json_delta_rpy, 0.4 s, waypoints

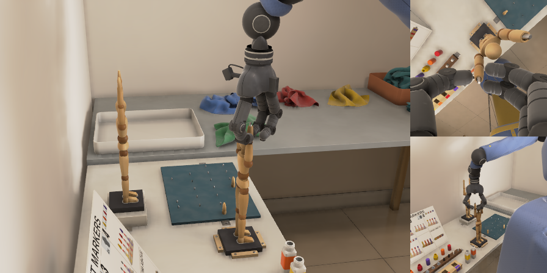R 608 76 303, 0 0 -100, -40 -91 0, 16, tips 0 -20 158, 15 19 160, -15 18 160. Camera 471 1027 709, 23 -89 -39, -97 -26 2

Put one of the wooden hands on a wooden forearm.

{"arm": {"position": {"x": 6.8, "y": -12.4, "z": 64.2}, "rotation": {"roll": 0.0, "pitch": -0.2, "yaw": -6.2}, "grip": 0.08, "thumb": {"thumb_x": 0.0, "thumb_y": 2.0, "thumb_z": -0.5}, "index": {"index_x": 0.0, "index_y": -1.2, "index_z": -0.5}, "middle": {"middle_x": 0.0, "middle_y": -0.8, "middle_z": -0.5}}}
